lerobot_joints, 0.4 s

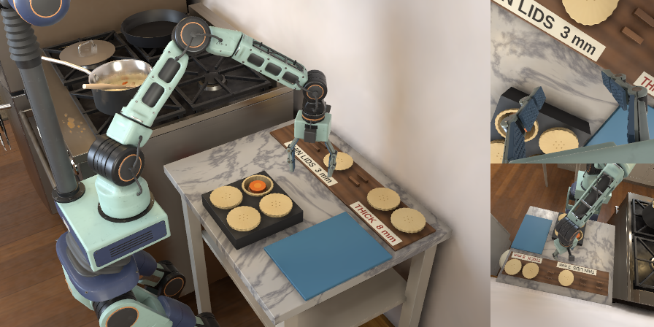R joints -17 46 -44 89 35 59 103, 563 -118 878, -1 -1 -100, 65 -76 0, 101. Torso joints 307. Base. Camera -293 -1140 1941, 41 67 -62, 83 -55 -4
{"j1.pos": -16.6, "j2.pos": 46.1, "j3.pos": -43.5, "j4.pos": 89.3, "j5.pos": 34.6, "j6.pos": 59.3, "j7.pos": 102.9, "grip.pos": 73, "t1.pos": 307.5, "forward.pos": 0.0, "left.pos": 0.0, "turn_left.pos": 0.0}

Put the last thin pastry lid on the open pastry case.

{"j1.pos": -11.6, "j2.pos": 58.2, "j3.pos": -40.9, "j4.pos": 63.5, "j5.pos": 35.9, "j6.pos": 69.9, "j7.pos": 112.6, "grip.pos": 73, "t1.pos": 307.4, "forward.pos": 0.0, "left.pos": -0.1, "turn_left.pos": 0.0}
